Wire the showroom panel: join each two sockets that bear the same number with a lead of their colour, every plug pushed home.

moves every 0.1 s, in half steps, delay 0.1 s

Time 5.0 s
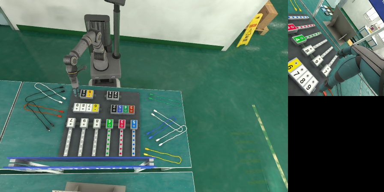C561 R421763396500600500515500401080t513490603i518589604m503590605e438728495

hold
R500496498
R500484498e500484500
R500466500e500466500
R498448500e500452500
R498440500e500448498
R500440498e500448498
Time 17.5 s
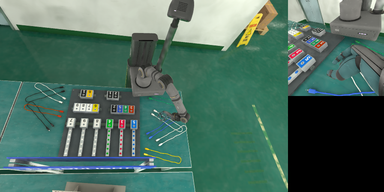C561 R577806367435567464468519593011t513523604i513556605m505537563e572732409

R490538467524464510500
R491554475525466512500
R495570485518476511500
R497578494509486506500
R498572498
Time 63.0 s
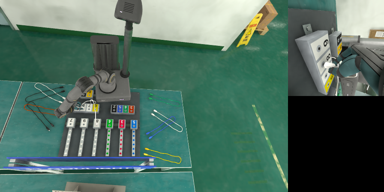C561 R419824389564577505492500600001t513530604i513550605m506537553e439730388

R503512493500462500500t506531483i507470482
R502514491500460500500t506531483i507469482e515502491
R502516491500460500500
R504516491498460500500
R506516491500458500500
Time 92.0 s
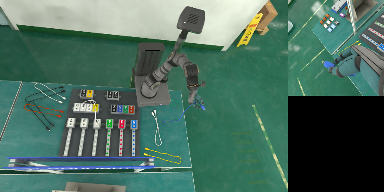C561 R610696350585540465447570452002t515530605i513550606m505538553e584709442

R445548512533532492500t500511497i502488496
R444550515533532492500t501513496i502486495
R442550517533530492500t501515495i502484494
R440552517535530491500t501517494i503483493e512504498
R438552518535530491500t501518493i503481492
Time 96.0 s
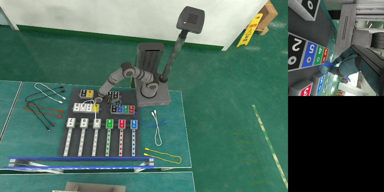C561 R496815391551571452571496570001t516530605i514550606m505538553e505726423

R496532501e487520498
Rt504511496i493487494
Rt506506499i491496498
R502500500t507505499
Rt506508498i499491497
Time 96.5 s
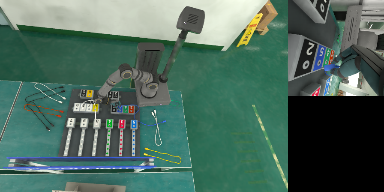C561 R495821391551572452571497570001t508530604i515550606m505538553e501731422

Rt502509497
hold
Rt499509497
R502498500
hold
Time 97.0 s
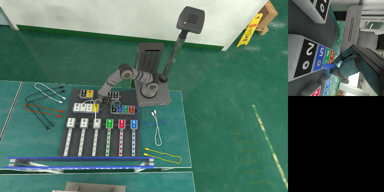C561 R495821391551572452571497570001t508530604i514550606m505538553e501731422

hold
hold
hold
Rt503507498i500492497
Rm500499501
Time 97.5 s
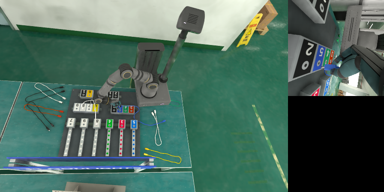C561 R495821391551572452571497570001t507530604i514550606m505538553e502731422

Rt503506499i500493498m500499502
hold
Rm500500502
Ri501494498
Rt503506498
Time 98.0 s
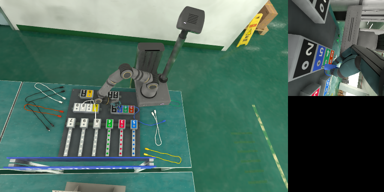C561 R495821391551572452571497570002t508529604i513550606m505537555e502731422

R502500498502500498500t503507498i501493498m500500501
R500504500504500487500t502508498
R500508500505500475500
R500510502506500466500m500500499
R500510502505500464500
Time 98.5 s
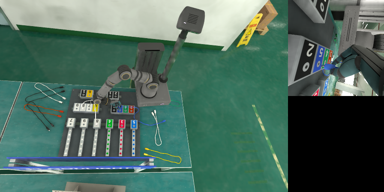C561 R495821392557568454571488570001t508529604i513550606m505537556e500734422

R500508500503500475500
hold
hold
hold
hold
R504502497
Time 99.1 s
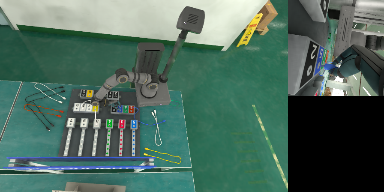C561 R495822392566560455568477570001t508529604i513550606m505537555e495743420

R506504497
R506506497
R504506497
R502506500
R500506500
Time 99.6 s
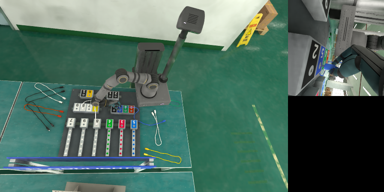C561 R496823392566560455568477570001t508529604i513550606m505537555e495743420

R500506500
R500506498500502500500
R502506500502514500500
R504506501502530500500t502508498i501490497
R505506503500542500500t502510497i502489496m500500499e500486541
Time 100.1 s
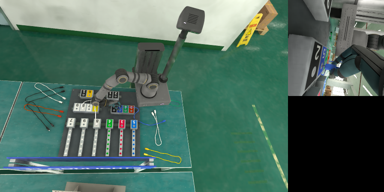C561 R496825392564560452571477567001t507530604i513550606m505537555e495744420

R505506503500546500500t502511497i502487496
R504504501500546500500t503512497i503486495m500501498
R506504499500544500500t503513496i503485494
R504502497500532502500i503484494
R502502498t503512496
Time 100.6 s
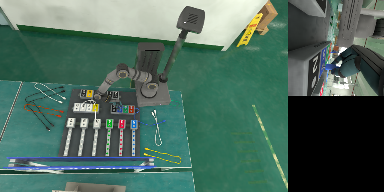C561 R496825392546560434589477540000t505532604i515550606m505538553e496740429

Ri501485494
hold
hold
R497500494497488507500
R495500493494476511500
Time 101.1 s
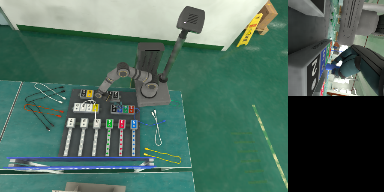C561 R497825392543560432590477536000t504532603i515550606m505538553e496739430

R494500491493466516500e501500484
R494500491491462516500
R495498493489462516500
R495498493489462516500
R494498491489462516500
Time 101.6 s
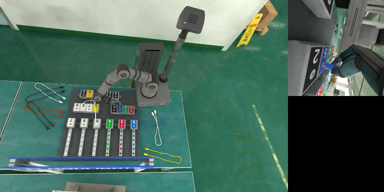C561 R496825392552561440580489559000t506532604i515550606m505538553e497738427

R494498491488464514500
R497500493492476510500
R497500494495488505500
hold
hold
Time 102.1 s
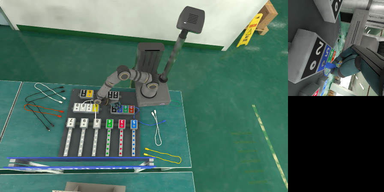C561 R495825391559561447567499574000t507532604i514551606m505538553e498737423

hold
R497504494498486502500t501519492i503476489
R494508491498472502500t502526487i504469483
R494512489498464502500
R495514487500462500500i505468482
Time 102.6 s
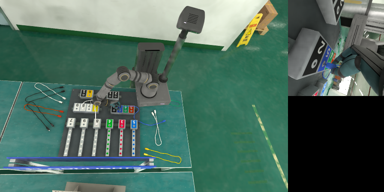C561 R495825391562561451562499579000t506532604i514551606m505538553e497738421

R495514485500460500500i504469483e496526468
R498510488500460500500t518514496i501488494
R500508490500460502500t513498503i498512508
R500508492500460502500t508498503i498513509m500499500
R502506491500460500500t505488507i497516510m500498510
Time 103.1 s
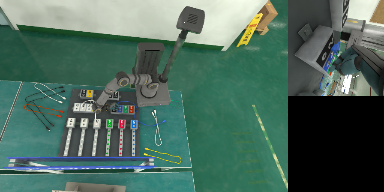C561 R495828390574562474533500594000t508547598i517528597m505539553e497743414

R502504491500462500500t504487506
R501502494500474500500t504489505
Rt504492504
R500500498500496500500
Rt506490504i499507503
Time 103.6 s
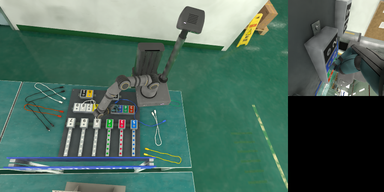C561 R495829389578561490513500599000t507543601i516534602m506537562e498745408

Rt505491503i499507503
Ri500507503
hold
Rt505494502
Ri500505502
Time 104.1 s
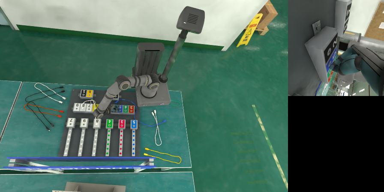C561 R495829389578561490513500599000t507540602i516536603m505537563e498745408

Rt504496501
Ri501504501m500500499
hold
Rt503499501i501502501m500499498
Rt503498501i501504502
Rt502492502i500509504m500499500
Rt502485502i499517503m500500501
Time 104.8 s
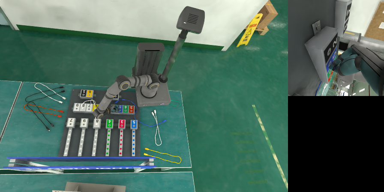C561 R495829389578561490513500599000t508540602i517536603m506536561e498745408

Rt502483502i499520503
Rt502488501i498515501
Ri498507500m500500501
Rt502498500
Ri499500499
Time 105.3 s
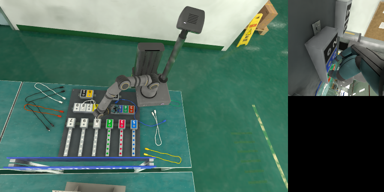C561 R495829389578561490513500599010t510523604i515555606m505536562e498745408

Ri499500499
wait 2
R498500498t501500501i499500500
R492498500
R479496498
R471482497
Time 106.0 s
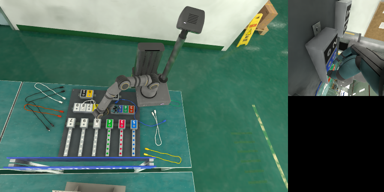C561 R494829389578561490513500599011t512522604i513556605m506536562e498746408

R469460498
R469436496498496502500
R470414493493490507500
R478410490488482514500
R493418485483474519500e535424514
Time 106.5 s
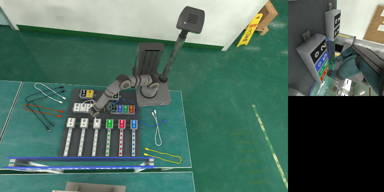C561 R487817388577563491509502600011t512522605i513556605m506536562e499742408

R512438479482468522500
R530456476480466522500
R542472474477466521500
R550484474477466519500
R552492474477466519500
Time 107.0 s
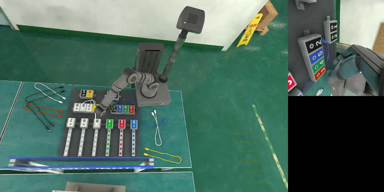C561 R491806384567574498484517597011t512522605i513556605m506536562e509726410

R554496473477466517500
R552498474477464517500
R554498473476464515500
R554498473478464514500
R554498475478464512500
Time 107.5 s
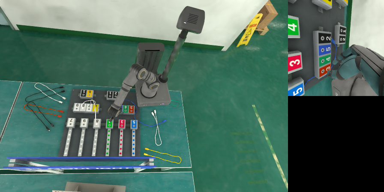C561 R502806378557582501456530585011t512522605i513556605m506536562e521714412

R552498476476464511500
R552498476476462511500
R552498474477462508500
R554498473477462508500
R554498473477462506500
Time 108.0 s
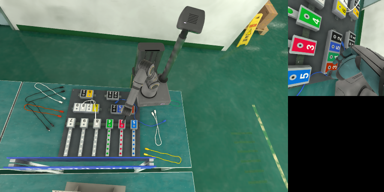C561 R514806373549587501431538562011t512522605i513556605m506536562e534707416

R552500476477462506500
R550500476477462506500
R552500476477462506500
R552498474476462504500
R552498474478460502500
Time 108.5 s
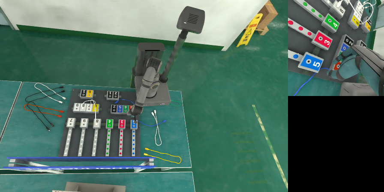C561 R525806368545590499415543532011t512522605i513556605m506536562e546703420

R550500474478460502500
R550500476478460502500
R550500476478460500500
R550498474478460500500
R550500474477460498500e540502517
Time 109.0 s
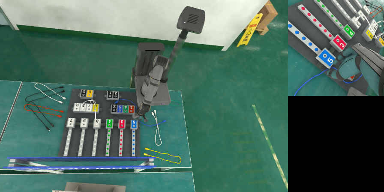C561 R536806363544590498410544501011t512522605i513556605m506536562e557702424

R550500474479462498500
R550500474479460498500
R550500474479460498500
R550500474479460496500
R550500474479460496500
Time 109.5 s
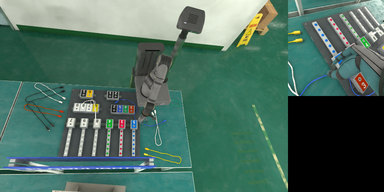C561 R547806357545589497416542466011t512522605i513556605m506536562e563702427

R550500474480460494500
R550500474480460494500
R550500474480460494500
R550502472480460494500
R548502473480458494500
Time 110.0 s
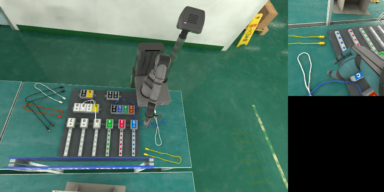C561 R560805351550586498435537434011t512522605i513556605m506536562e560702428

R548502473482458491500
R550500472482458491500
R550500472482460491500
R550498472482460489500
R550498472482458489500
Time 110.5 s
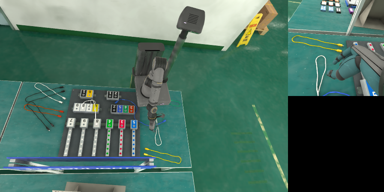C561 R571806346555583503461530413011t512522605i513556605m506536562e555702422

R550498472481458487500
R550500472483458487500
R550500472483458487500
R552500472485458487500
R552500472485460485500
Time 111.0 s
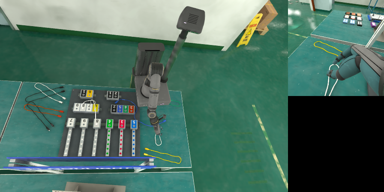C561 R582806340561579512493520402011t512522605i513556605m506536562e550705412

R550500472487460484500
R550506472486460482500
R550514474486458482500
R546530475488460482500
R537546479488460482500
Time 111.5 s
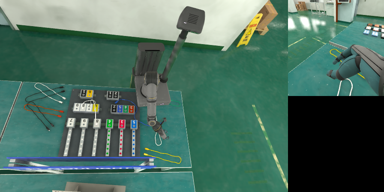C561 R594807335564573524526508404011t512522605i513556605m506536562e543711398

R525564483491466485500
R513578491494476489500
R506580497
R502568500
R500548500
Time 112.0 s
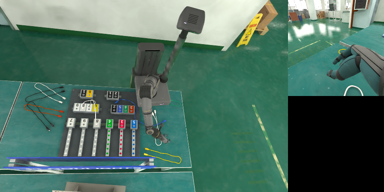C561 R599820333565568533545501411011t512522605i513556605m506536562e537727382

hold
R498510500
hold
hold
hold
B497500500
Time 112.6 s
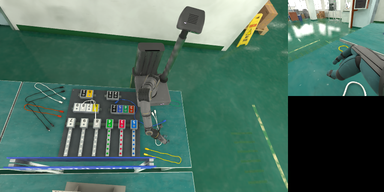C561 R598827333565568533545500411011t512522605i513556605m506536562e535732379

B486500500
B470500500
B456500500
B448500499
B446500499
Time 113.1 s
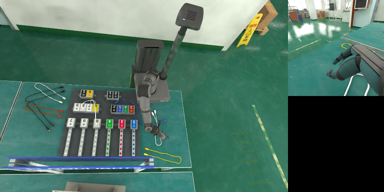C561 R597827344565568533545501411011t512522605i513556605m506536562e534732390

B450500500
B460500500
B475500500
hold
hold
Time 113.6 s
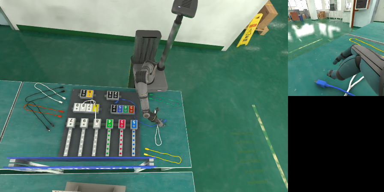C561 R593826368565568533545500410011t512522605i513556605m506536562e530732413

hold
hold
hold
hold
hold
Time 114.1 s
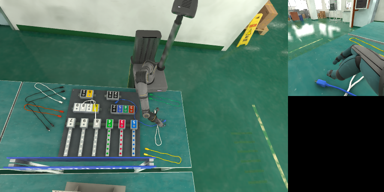C561 R593827367565568533545500411011t512522605i513556605m506536562e530732413

R502508510500498500500
R506520519500496500500
R508538531500494500500
R511550535500492500500
R508556531500492498500
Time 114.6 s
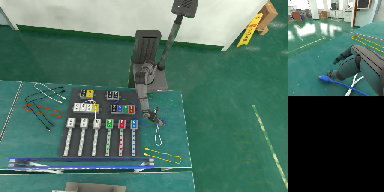C561 R594830370564568534546500411011t512522605i513556605m506536562e529734412

R506554521
R502544512500496500500
R501530504
R500516500
hold
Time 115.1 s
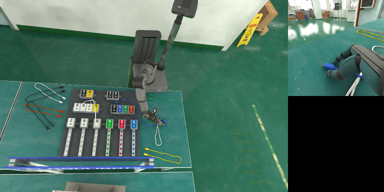C561 R595840374563568537550500413011t512522605i513556605m506536562e528742408

R500502500
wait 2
Rt499506500i500495500
hold
Rt499506500i500495500
R500502500t499506500i500494500
Rt499506500i501494500
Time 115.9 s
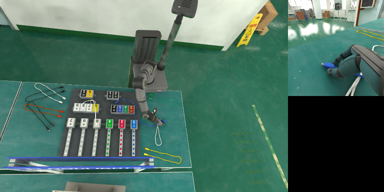C561 R595841374563568537550500414005t514527605i513552606m506536562e528743408

Rt499503499i500497499
Rt499509497i501491497m500500499
R500500502t500515494i502485494m500500497
R497488505t501519492i503482492
R491470508t501517493i503482492m500500497
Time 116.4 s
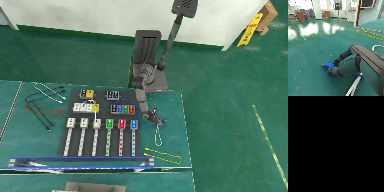C561 R595841374563568537550500414001t514529605i513550606m506536562e528743408

R484444511t501516494i503483494m500500497
R478424514t500510497i502489497
R473402519500500498500t500509497i502491497m500500497
R470388524t500511497i502489496
R468378526499500496500t501513496i502487495m500500497
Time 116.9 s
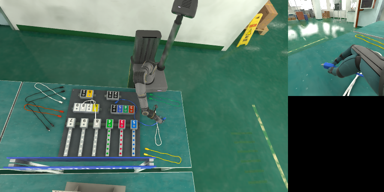C561 R592831376563568536550500413001t513530605i513550606m506536558e527731415

R470374526499500494500t501515495i502485495
R470374526499500492500t502517494i503484494m500500498
R472374526499500492500t502518493i503482493m500501498
R472374526499498492500t502519493i502481492
R474374525500498492500
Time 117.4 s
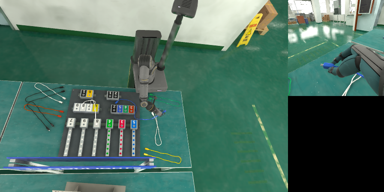C561 R585801382566567535549497413001t513530605i516550606m506537554e534711435

R476372525500498490500t504518493
R478372525498498490500
R478370523498500490500t507517493i497480491
R480370522498500490500
R481370520498500490500
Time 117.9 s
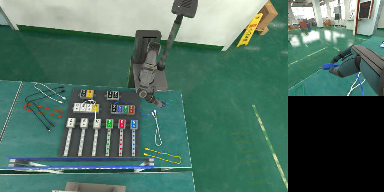C561 R580773388570563534549493413000t511531604i519549606m506538553e547702455

R483370519498498490500t508518493i499481491
R485368519498498490500
R489368516498498490500
R493366516498500488500i503483493
R496368513498500488500t499519493
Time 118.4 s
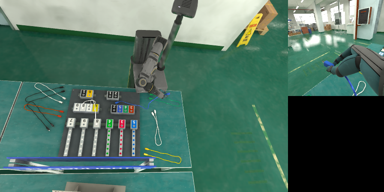C561 R577745393573560533549488413001t519530605i513548605m506537553e558702468

R500368510498498488500
R505368507498498488500t496518493e512502508
R515368503497498486500
R524370499497500486500
R539376493497500484500
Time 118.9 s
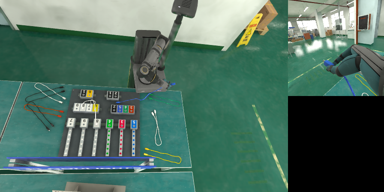C561 R578716396578554532548483414000t519530605i513549605m506537553e561703472

R554384484497500484500
R574400474495500487500
R589416465496500489500t496518493i503482492
R593442462
R587462463
